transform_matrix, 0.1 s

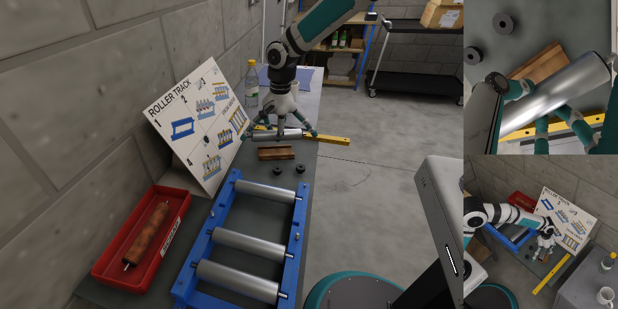R 524 -223 84, 0 0 -100, 35 -94 0, 36, tips 0 -26 146, 111 -36 130, 14 21 145, -14 22 146, -112 -37 129. Base. Camera 425 426 527, 29 -72 -63, -94 -34 -5
matrix: 0.936 0.353 -0.003 0.524 0.353 -0.936 -0.001 -0.223 -0.003 0.000 -1.000 0.084; gripper: 0.036; thumb: 0.000 -0.026 0.146; index: 0.111 -0.036 0.130; middle: 0.014 0.021 0.145; ring: -0.014 0.022 0.146; little: -0.112 -0.037 0.129
base: 0.000 0.000 0.000

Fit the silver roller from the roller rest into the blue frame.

matrix: 0.886 0.464 -0.004 0.523 0.464 -0.886 -0.001 -0.211 -0.004 -0.001 -1.000 0.105; gripper: 0.021; thumb: 0.000 -0.004 0.134; middle: 0.009 0.005 0.137; ring: -0.010 0.005 0.139
